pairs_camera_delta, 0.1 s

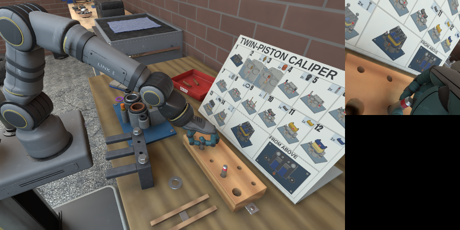R 86 88 544, 8 79 60, 98 5 -19, 5, tips 15 26 91, 15 51 92, 5 37 62. Base. Camera 457, -3 -79 -62

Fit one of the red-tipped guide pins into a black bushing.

position x=+0 y=-1 z=-1 grip=-2 thumb thumb_x=+0 thumb_y=-2 thumb_z=-1 index index_x=+1 index_y=-5 index_z=+0 middle middle_x=+0 middle_y=+0 middle_z=+0 | base forward=+0 left=+0 turn_left=+0.0
